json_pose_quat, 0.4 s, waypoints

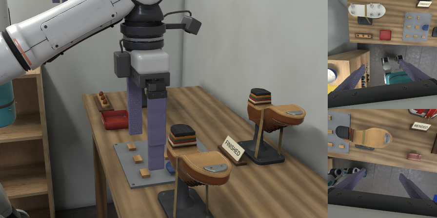R 281 -593 252, 1 0 -100, -19 -98 0, 128. L 336 161 430, 0 0 -100, 0 -100 0, 128. Camera 29 -1131 531, 44 83 -34, 88 -47 2
{"right": {"position": [0.281, -0.593, 0.252], "rotation": [0.001, 0.996, -0.093, 0.006], "gripper": 0.128}, "left": {"position": [0.336, 0.161, 0.430], "rotation": [0.000, 1.000, 0.000, 0.000], "gripper": 0.128}}

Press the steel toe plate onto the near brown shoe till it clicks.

{"right": {"position": [0.279, -0.592, 0.252], "rotation": [0.000, 0.996, -0.092, 0.004]}}
